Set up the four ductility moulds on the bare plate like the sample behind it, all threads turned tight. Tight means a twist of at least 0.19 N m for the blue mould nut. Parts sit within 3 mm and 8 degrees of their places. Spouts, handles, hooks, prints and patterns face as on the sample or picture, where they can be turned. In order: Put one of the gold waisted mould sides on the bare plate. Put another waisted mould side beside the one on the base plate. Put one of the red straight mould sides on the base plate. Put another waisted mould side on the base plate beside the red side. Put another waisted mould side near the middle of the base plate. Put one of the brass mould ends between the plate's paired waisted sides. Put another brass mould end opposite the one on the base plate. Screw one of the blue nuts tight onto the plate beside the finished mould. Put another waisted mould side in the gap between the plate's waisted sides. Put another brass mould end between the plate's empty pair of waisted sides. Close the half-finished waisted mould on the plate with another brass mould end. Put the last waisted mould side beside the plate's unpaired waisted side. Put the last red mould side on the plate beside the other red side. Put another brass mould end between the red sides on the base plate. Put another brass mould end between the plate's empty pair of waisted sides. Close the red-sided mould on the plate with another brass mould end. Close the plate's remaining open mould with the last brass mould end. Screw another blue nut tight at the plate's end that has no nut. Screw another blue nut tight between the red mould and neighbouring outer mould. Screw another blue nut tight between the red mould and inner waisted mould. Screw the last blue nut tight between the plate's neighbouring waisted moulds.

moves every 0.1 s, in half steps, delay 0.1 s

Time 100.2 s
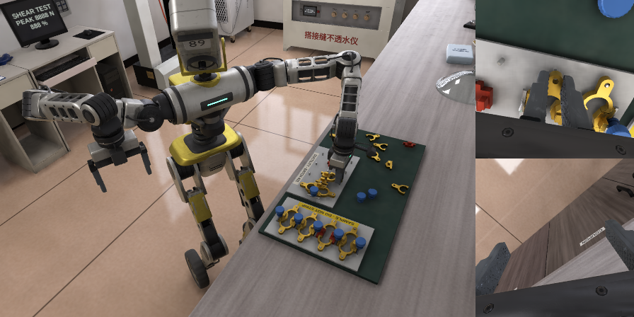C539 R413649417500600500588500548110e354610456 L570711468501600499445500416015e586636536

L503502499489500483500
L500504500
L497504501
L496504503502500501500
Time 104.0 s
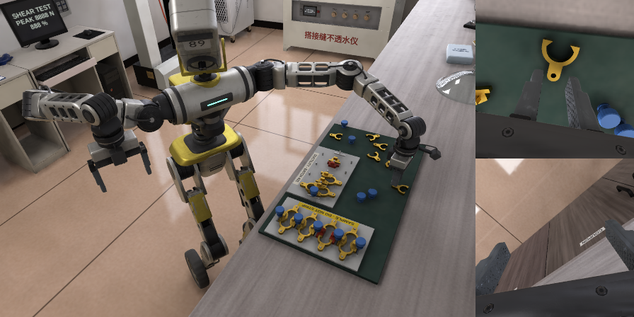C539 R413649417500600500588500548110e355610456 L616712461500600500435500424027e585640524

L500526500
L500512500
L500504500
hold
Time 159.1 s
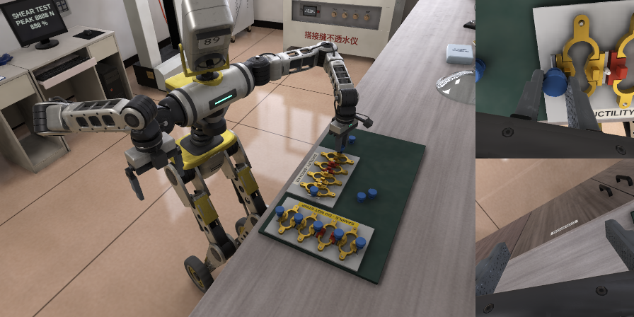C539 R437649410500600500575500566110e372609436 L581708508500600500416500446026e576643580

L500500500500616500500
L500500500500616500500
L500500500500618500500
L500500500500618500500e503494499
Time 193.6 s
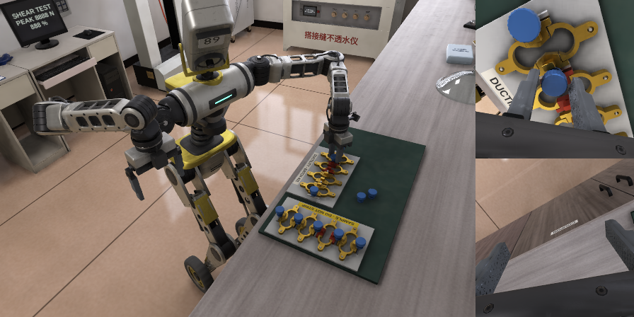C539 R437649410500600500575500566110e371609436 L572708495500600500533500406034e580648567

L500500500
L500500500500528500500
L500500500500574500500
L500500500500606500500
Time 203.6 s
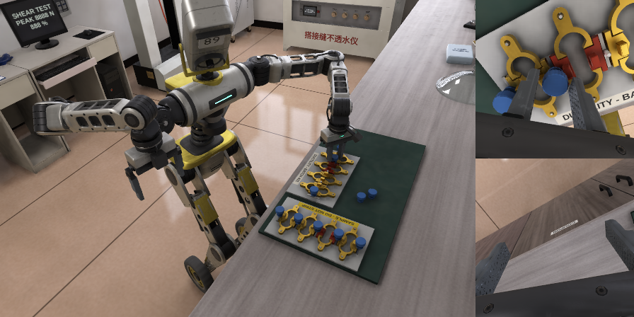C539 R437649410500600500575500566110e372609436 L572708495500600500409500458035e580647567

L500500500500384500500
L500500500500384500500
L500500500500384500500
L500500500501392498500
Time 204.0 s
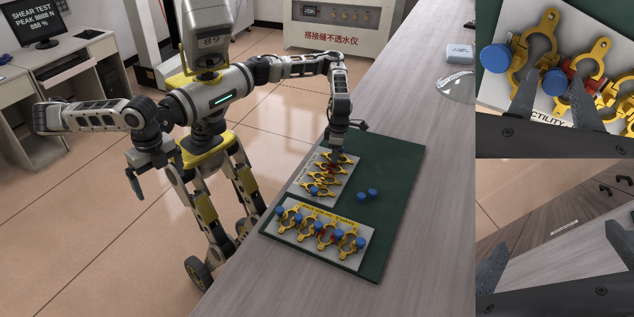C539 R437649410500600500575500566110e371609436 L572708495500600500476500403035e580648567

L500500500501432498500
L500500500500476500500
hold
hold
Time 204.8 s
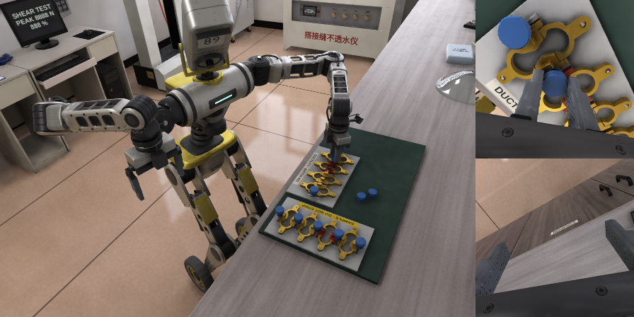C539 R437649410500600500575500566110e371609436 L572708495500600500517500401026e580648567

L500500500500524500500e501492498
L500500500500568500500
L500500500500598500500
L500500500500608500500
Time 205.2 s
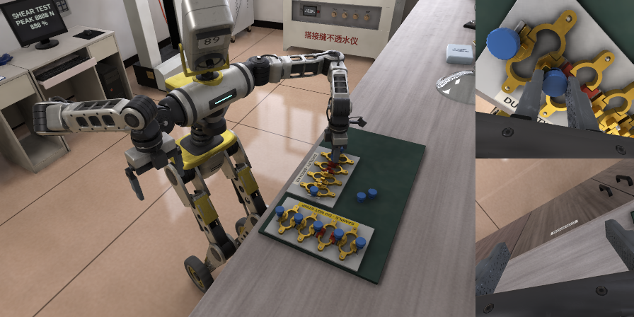C539 R437649410500600500575500566110e372609436 L572708495500600500483500401026e580647567

L500500500500608500500
L500500500500608500500
L499500502500608500500e500492496
L499500502500608500500
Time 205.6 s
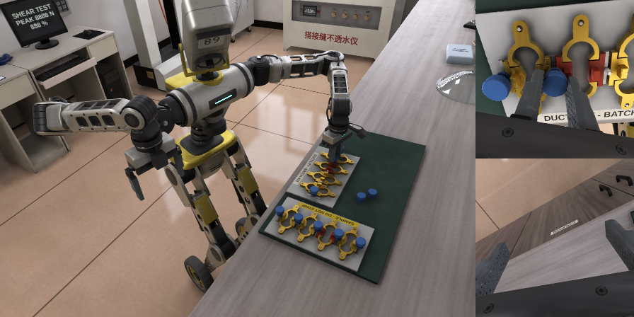C539 R437649410500600500575500566110e372609436 L572708495500600500416500446026e580648567

L499500502500608500500
L501500503502608501500
L501500503502608501500
L502500501500608500500
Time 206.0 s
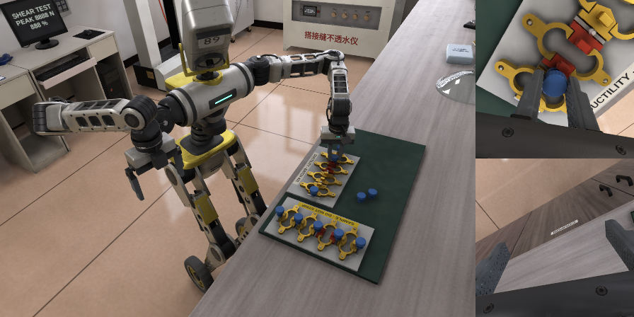C539 R437649410500600500576500566110e371609436 L572708495500600500403500526026e580647567

L502500501500608500500
L502500501500608500500e501490498
L502500501500608500500
L502500501500608500500
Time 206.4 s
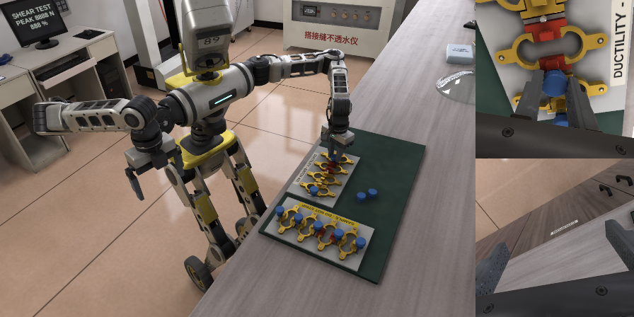C539 R437649410500600500575500566110e371609436 L572709495500600500454500589026e580646567

L502500501500608500500
L502500501501608498500
L503500499501608498500
L503500499500608500500
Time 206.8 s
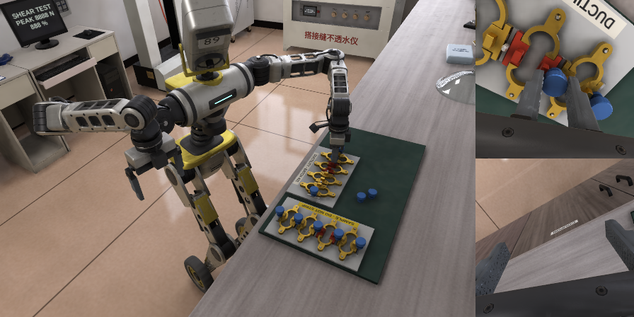C539 R437649410500600500575500566110e372609436 L572709495500600500534500594026e580646567

L503500499500586500500
L500500500500542500500
hold
L500500500500504500500
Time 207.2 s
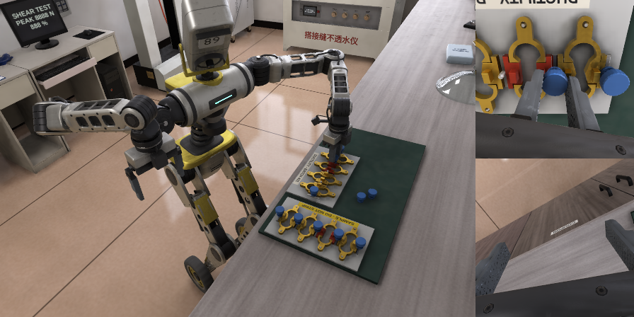C539 R437649410500600500575500566110e372609436 L572709495500600500573500568026e580646567

hold
hold
L500500500501488498510
L500500500501470498509e501496498
L500500500500452500500
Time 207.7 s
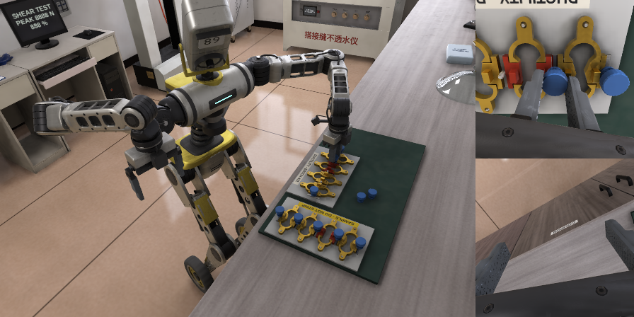C539 R437649410500600500575500566110e372609436 L572709495500600500571500571026e580646566

L500500500500446500500
L500500500500464500500
L500500500
hold
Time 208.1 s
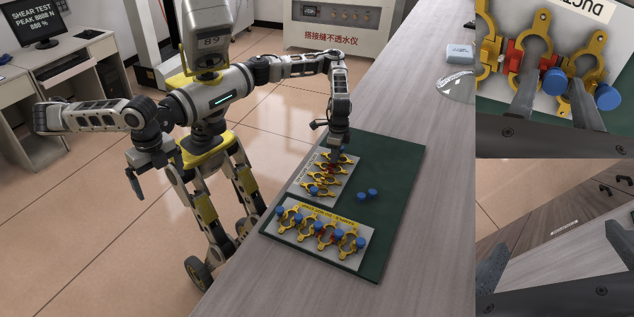C539 R437649410500600500575500566110e372609436 L572709495500600500544500590035e580646566

hold
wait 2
L500500500500500500465
hold
hold
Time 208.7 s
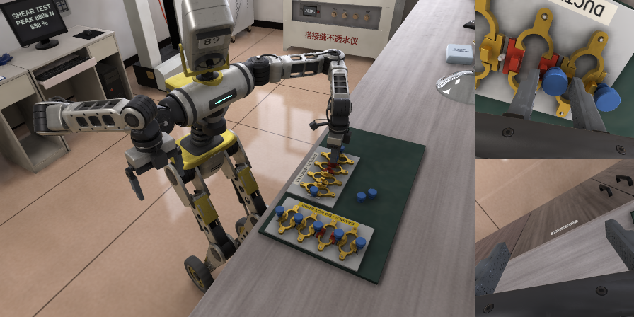C539 R437649410500600500575500566110e372609436 L572709495500600500544500590027e580646566

hold
L500500500500504500500
L500500500500514500500
L500500500500532500500
L500500500500554500500
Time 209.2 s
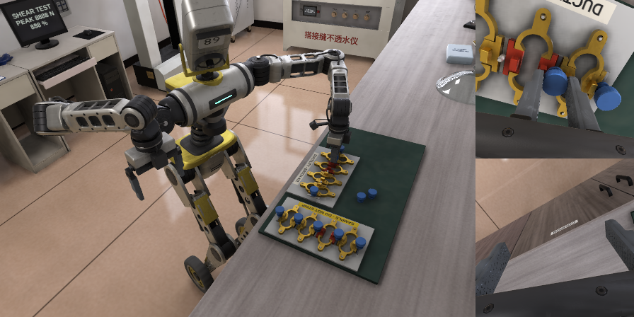C539 R437649410500600500575500566110e372609436 L572709495500600500547500588026e580646566

L500500500500552500500
L500500500500528500500
hold
hold
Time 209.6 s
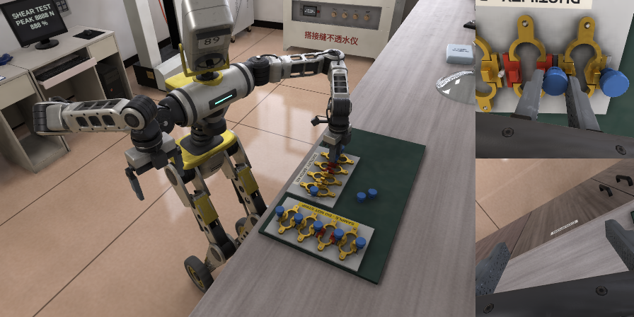C539 R437649410500600500575500566110e372609436 L572709495500600500571500570026e580646566

L500500500500502500514
hold
hold
hold
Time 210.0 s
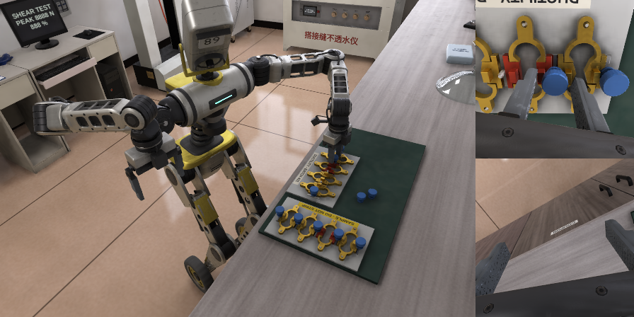C539 R437649410500600500575500566110e372609436 L572709495500600500572500570040e580646566

L500496500
L500482500
L501470498500496500500
L505476491500478500500e503486495
L509492482500456500500
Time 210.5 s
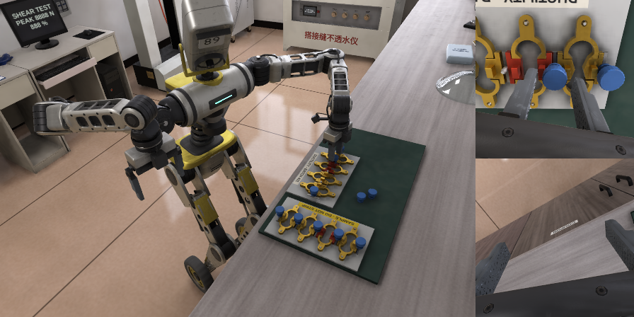C539 R437649410500600500575500566110e372609436 L572705495500600500571500570040e580645567

L514500469500430500500
L519500460500412500500
L522500455500404500500
L522500455500402500500
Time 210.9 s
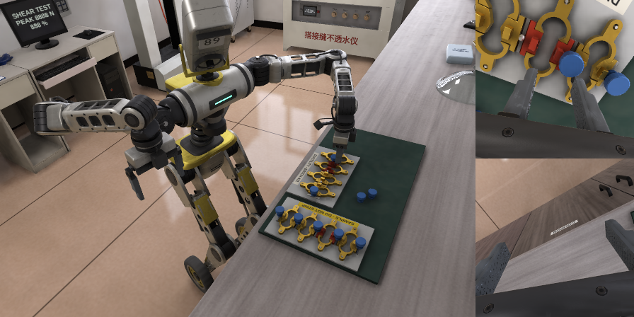C539 R437649410500600500575500566110e372609436 L575704489500600500529500596040e581645560

L523500458500400500500e502498458
L523502458498400499500e501494460
L521504457498402499500e499502459
L521504457500402500500e497508458
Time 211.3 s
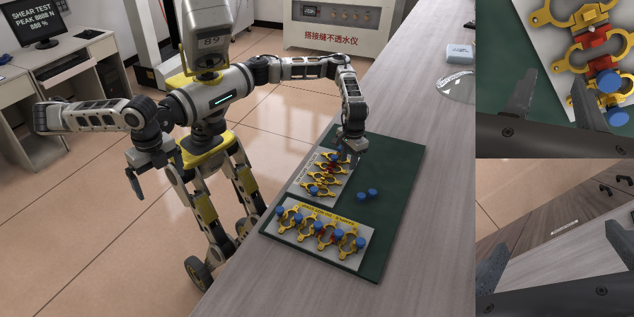C539 R437649410500600500576500566110e372609436 L580704479500600500455500589040e582645551

L521506457500402500500e496508457
L522508455499402497500e495502459
L522508455499400497500
L523506458500400500500
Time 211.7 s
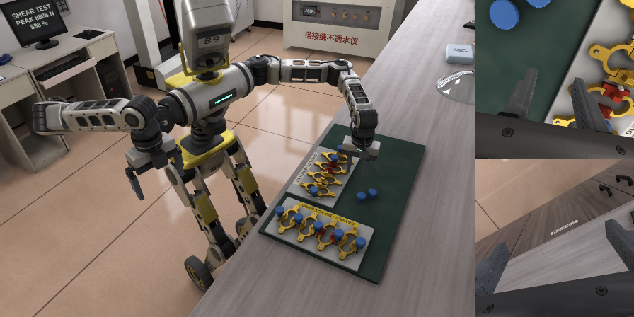C539 R437649410500600500576500566110e371609436 L585705469500600500406500534040e581646541

L523506458500402500500
L521506457499402497500
L521506457499402497500
L520506458500406500500
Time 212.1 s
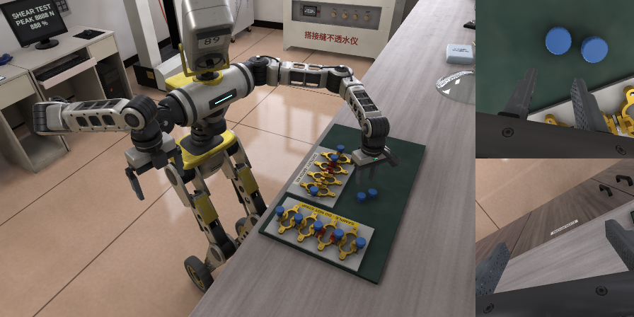C539 R437649410500600500575500566110e372609436 L590707459500600500409500460040e579647530

L515506467500424500500
L510506476498448499500
L507504488498474499500
hold
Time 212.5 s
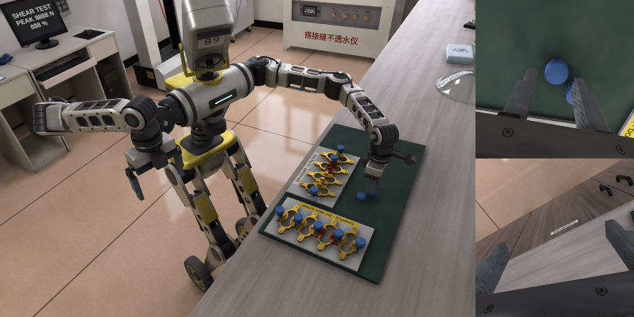C539 R437649410500600500575500566110e372609436 L593708452500600500446500416040e575648522

hold
hold
L499512502
L501524503
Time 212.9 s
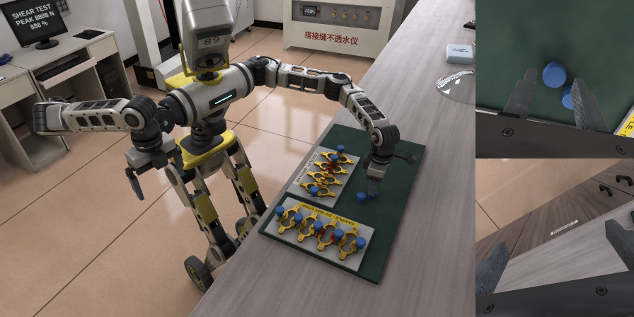C539 R437649410500600500575500566110e372609436 L594709451500600500448500414040e575649521

L502524501
L501514498
L498506499
hold
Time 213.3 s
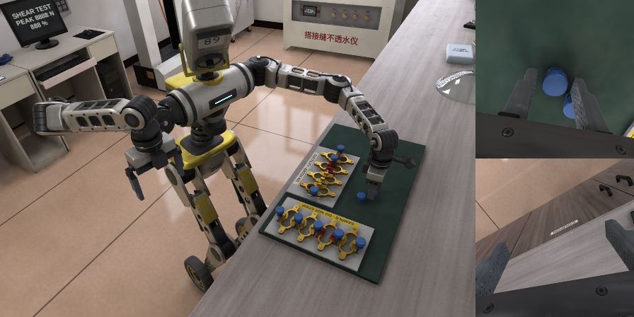C539 R437649410500600500575500566110e372609436 L594713452500600500448500414040e575651521

hold
hold
L500500500500500500460
hold
hold
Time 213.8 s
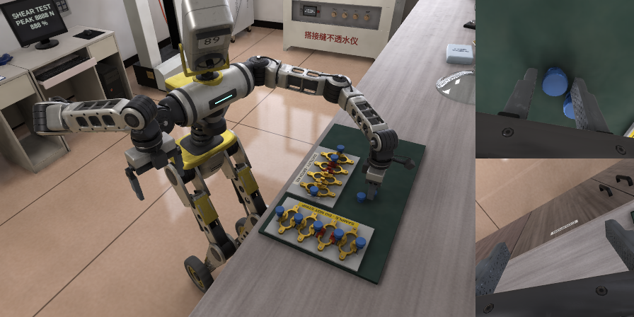C539 R437649410500600500575500566110e372609436 L594713452500600500448500414032e575651521

hold
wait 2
L500494500
L500466500
L499440502500496500500
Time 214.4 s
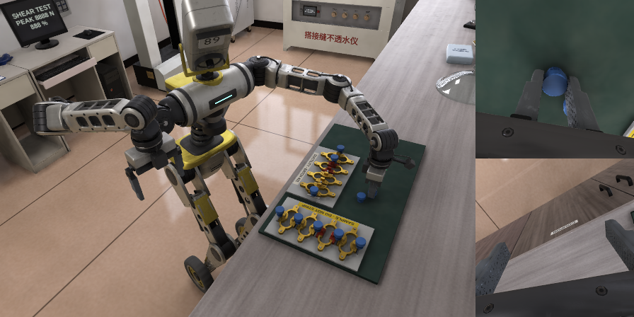C539 R437649410500600500575500566110e372609436 L594712452500600500448500414026e575650521

L485456515500478500500
L468484531500458500500
L454498548502434501500
L441500559502414501500
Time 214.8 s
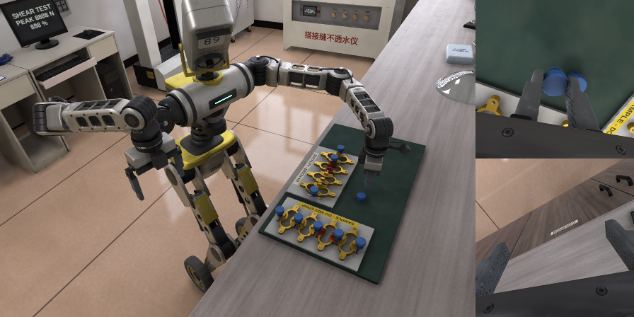C539 R437649410500600500575500566110e372609436 L589704456500600500469500405026e577647526

L433500566500406500500
L430500567500402500500e513496566
L430500567501400503500
L431500565501404503500
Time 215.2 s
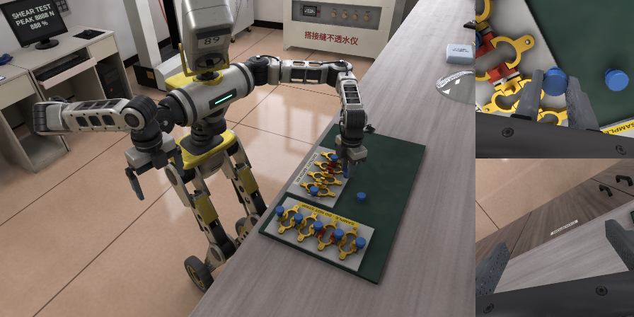C539 R437649410500600500575500566110e372609436 L574704471501600500540499408026e581647541

L447500553502426501500
L466500534500450500500
L481504519499472502500
L491508509501486503500
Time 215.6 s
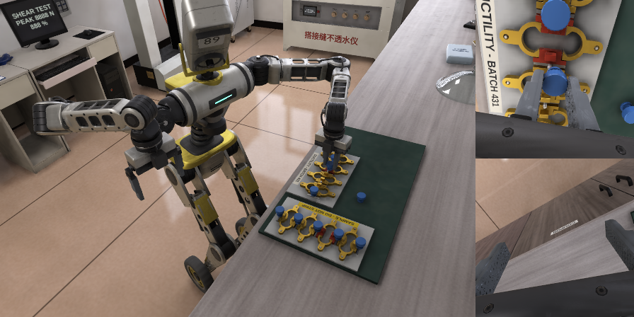C539 R437649410500600500575500566110e371609436 L564704481500600500579499439026e582647551

hold
L498502499
hold
hold
L500506500
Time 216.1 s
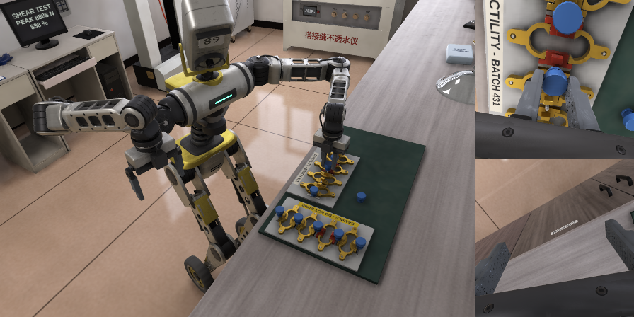C539 R437649410500600500575500566110e371609436 L563705482499600500581501442026e582648551

L500510500
L502512501
L502510501
L500508500
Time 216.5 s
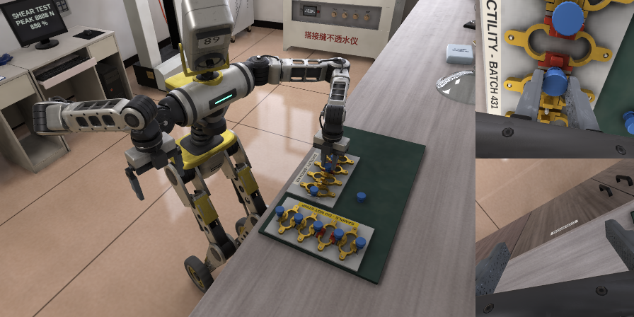C539 R437649410500600500575500566110e371609436 L563707482499600500581501442026e582648552

L500506500499508497500
L500504500499550497500
L500500500500594500500
L500500500500612500500e500492496
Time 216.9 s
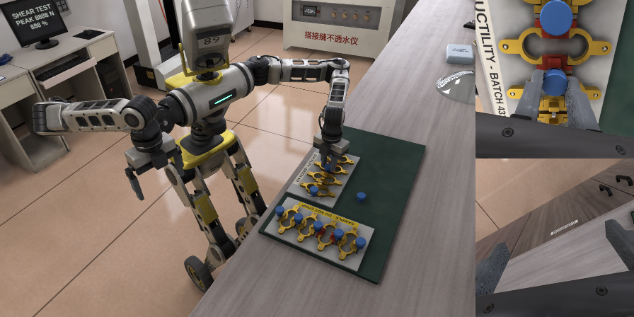C539 R437649410500600500575500566110e371609436 L563708482500600500563500422026e581649551

L500500500500616500500
L500500500500616500500
L500500500500616500500
L500500500500616500500
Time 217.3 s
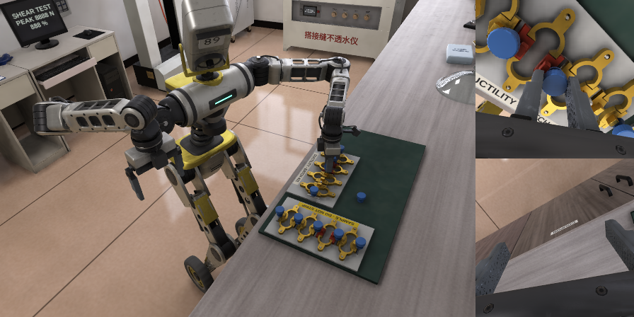C539 R437649410500600500575500566110e372609436 L563708482500600500480500402026e582648551

L500500500500616500500e500494500
L500500500500616500500
L500500500502618501500
L500500500502618501500
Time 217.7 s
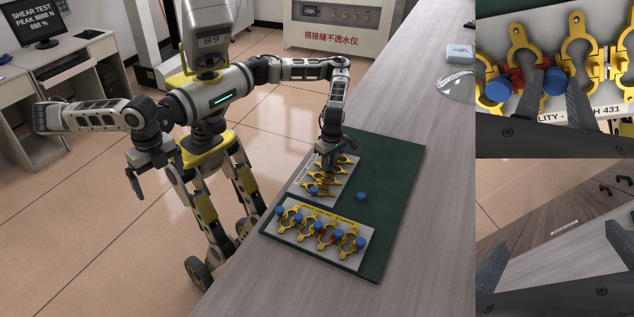C539 R437649410500600500575500566110e371609436 L563708482500600500411500454026e582647552

L500500500500616500500e501490498
L500500500500616500500
L500500500500616500500
L502500501500616500500
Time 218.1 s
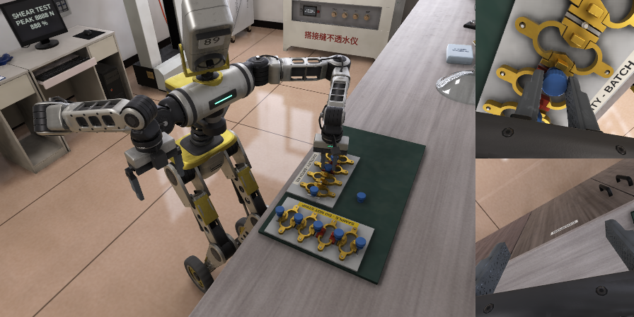C539 R437649410500600500575500566110e372609436 L563708482500600500409500540026e582646551

L502500501500618500500
L502500501500618500500
L502500501500616500500e500494500
L502500501500616500500
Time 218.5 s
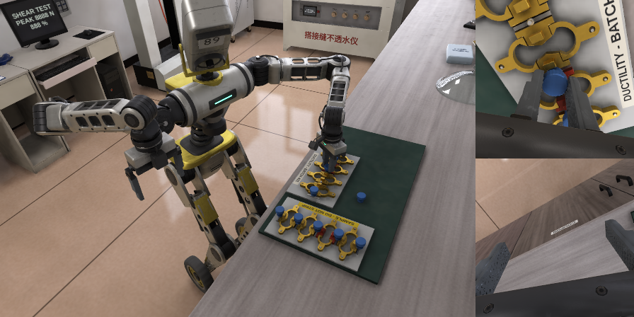C539 R437649410500600500575500566110e372609436 L563708482500600500475500597026e582646551

L502500501500616500500
L500500500500616500500
L501500498500616500500e500492496
L501500498500618500500
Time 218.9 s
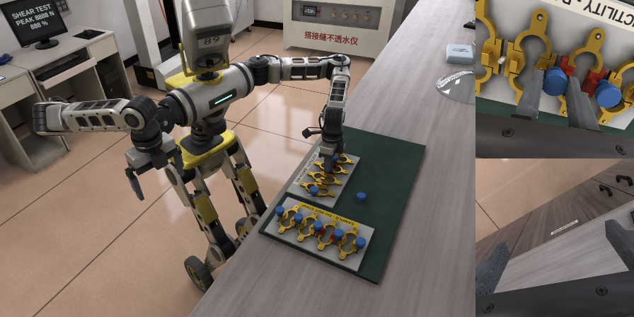C539 R437649410500600500575500566110e371609436 L563708482500600500559500581026e582645551

L500500500500618500500
L500500500500616500500
L500500500500608500500
L500500500500568500500
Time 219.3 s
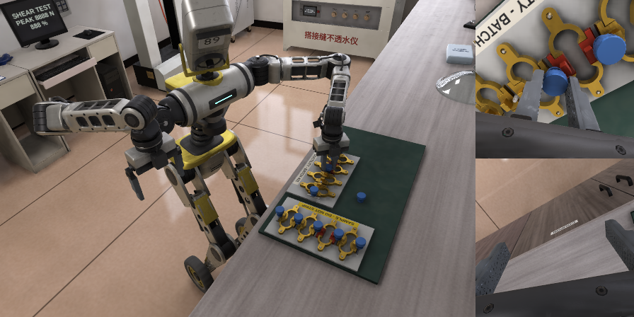C539 R437649410500600500575500566110e372609436 L563708482500600500600500505026e582645551

hold
hold
L501500498500500500500
hold
L500500500500498500510
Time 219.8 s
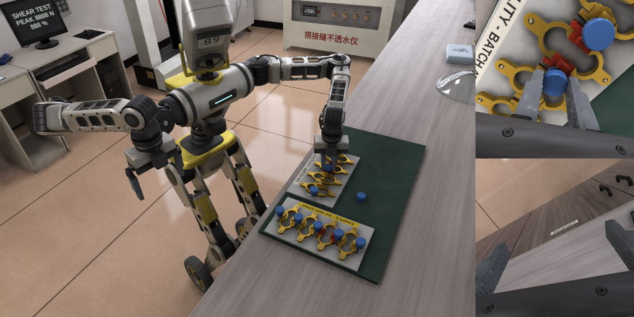C539 R437649410500600500575500566110e372609436 L563708482500600500599500486026e582645551

L500500500500486500509
L500500500500466500500
L500500500500430500500e501496503
L500500500500398500500
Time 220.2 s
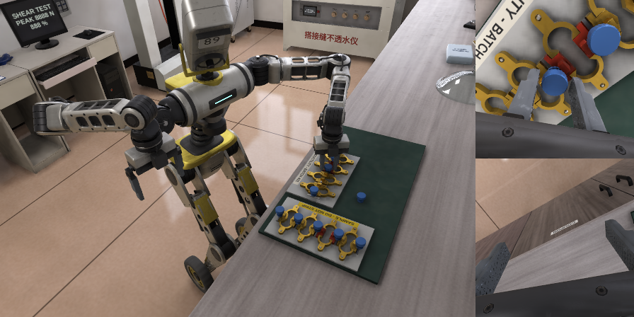C539 R437649410500600500575500566110e372609436 L563708482500600500600500506035e582645551

L500500500500386500500
L500500500500384500500
L500500500500384500500e501498503
L500500500500384500500
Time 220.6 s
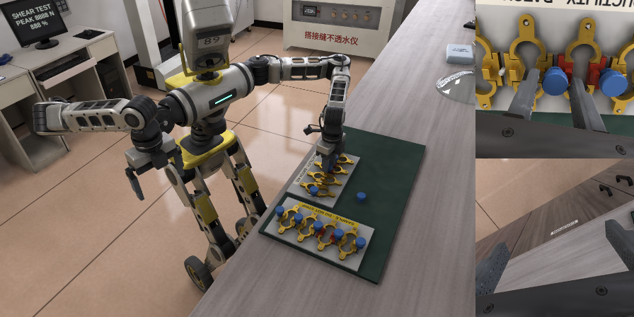C539 R437649410500600500575500566110e371609436 L563708482500600500561500580035e582645551

L500500500500384500500
L500500500500382500500
L500500500500382500500
L500500500500384500500e501498503
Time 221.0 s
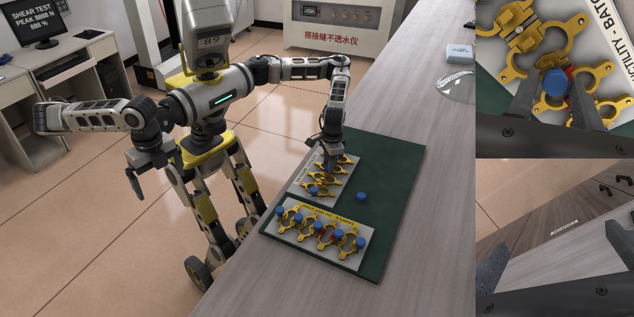C539 R437649410500600500575500566110e371609436 L563708482500600500476500597035e582646551

L500500500500384500500
L500500500500384500500
L500500500500384500500
L500500500500382500500
